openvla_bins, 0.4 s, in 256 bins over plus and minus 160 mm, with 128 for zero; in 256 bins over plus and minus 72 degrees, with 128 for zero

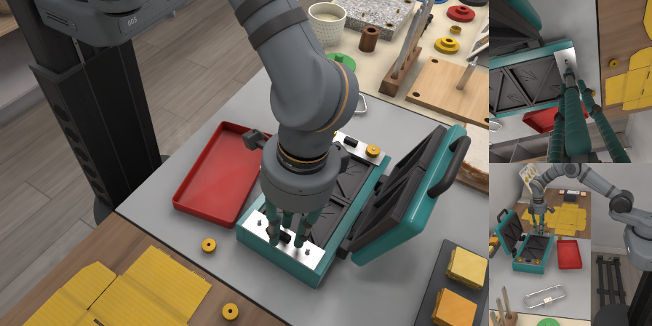R 70 117 627, -1 64 77, -8 77 -64, 31. Base. Camera 647, 1 -64 -77

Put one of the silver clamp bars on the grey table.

128 131 132 128 128 128 62 128 128 128
